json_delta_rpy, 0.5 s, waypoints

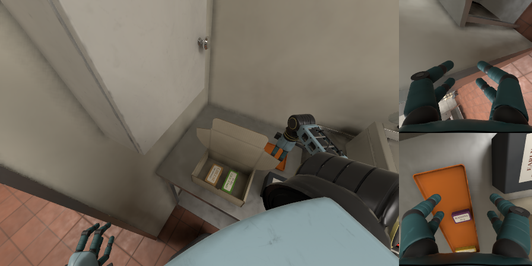R 251 -577 112, 0 1 -100, -34 94 1, 85, tips 19 -51 131, 19 50 131, -19 51 131, -19 -51 131. L 332 199 157, 72 -38 -58, -51 26 -82, 40, tips 19 28 131, 19 -28 131, -19 -28 131, -19 28 131. Base. Head -31 50. Camera 116 -41 753, 54 -33 -77, -52 -85 0

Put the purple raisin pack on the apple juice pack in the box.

{"right": {"position": {"x": 112.5, "y": 2.8, "z": -17.0}, "rotation": {"roll": -0.6, "pitch": -0.3, "yaw": 15.9}, "thumb": {"thumb_x": 0.0, "thumb_y": -0.2, "thumb_z": 0.0}, "index": {"index_x": 0.0, "index_y": 0.3, "index_z": 0.0}, "middle": {"middle_x": 0.0, "middle_y": -0.5, "middle_z": -0.2}, "ring": {"ring_x": 0.0, "ring_y": -0.4, "ring_z": 0.0}}, "left": {"position": {"x": 0.8, "y": 0.2, "z": -0.4}, "rotation": {"roll": -0.1, "pitch": 0.0, "yaw": 0.0}, "thumb": {"thumb_x": 0.0, "thumb_y": 0.0, "thumb_z": -0.4}, "index": {"index_x": 0.0, "index_y": -0.1, "index_z": -0.4}, "middle": {"middle_x": 0.0, "middle_y": -0.1, "middle_z": -0.4}, "ring": {"ring_x": 0.0, "ring_y": 0.1, "ring_z": -0.4}}, "head": {"pan": 0.1, "tilt": 0.0}}
